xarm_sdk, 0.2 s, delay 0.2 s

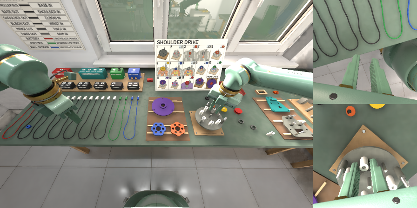R 514 -285 79, -1 0 -100, -63 -78 0, 20. L 416 304 158, 0 0 -100, -52 -85 0, 20. Base. Head 0 51. Camera 212 0 494, 63 0 -78, 0 -100 0
right.set_servo_cartesian([514.2, -284.6, 78.8, 179.8, 0.4, -38.8])
right.set_gripper_position(151)
left.set_servo_cartesian([415.9, 303.9, 158.0, -179.8, 0.2, -31.4])
left.set_gripper_position(153)
base.move(0.0, 0.0, 0.0)
head.move(0.0, 51.0)

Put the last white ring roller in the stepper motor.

right.set_servo_cartesian([514.9, -284.7, 107.1, 179.8, 0.3, -38.8])
left.set_servo_cartesian([415.9, 303.9, 158.0, -179.7, 0.1, -31.4])
base.move(0.0, -0.1, 0.0)
